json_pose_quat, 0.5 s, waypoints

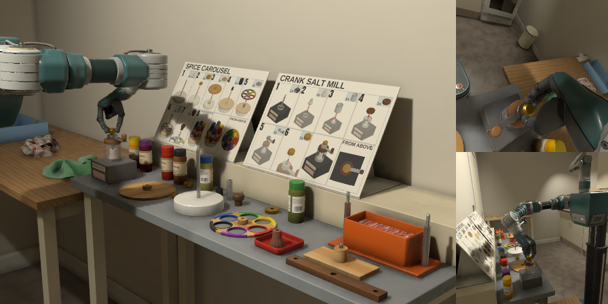R 510 121 167, -3 -2 -100, -54 84 0, 17, tips 14 25 124, 23 57 125, 7 57 125, -10 43 56, -22 42 51. Camera -644 -1472 569, 71 66 -24, 68 -73 0
{"arm": {"position": [0.510, 0.121, 0.167], "rotation": [0.016, 0.282, -0.959, 0.004], "gripper": 0.017, "thumb": [0.014, 0.025, 0.124], "index": [0.023, 0.057, 0.125], "middle": [0.007, 0.057, 0.125], "ring": [-0.010, 0.043, 0.056], "little": [-0.022, 0.042, 0.051]}}

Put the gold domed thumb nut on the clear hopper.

{"arm": {"position": [0.515, 0.120, 0.165], "rotation": [0.013, -0.142, -0.990, 0.006], "gripper": 0.002, "thumb": [0.016, 0.039, 0.121], "index": [0.022, 0.049, 0.122], "middle": [0.006, 0.051, 0.123], "ring": [-0.010, 0.044, 0.056], "little": [-0.021, 0.041, 0.051]}}
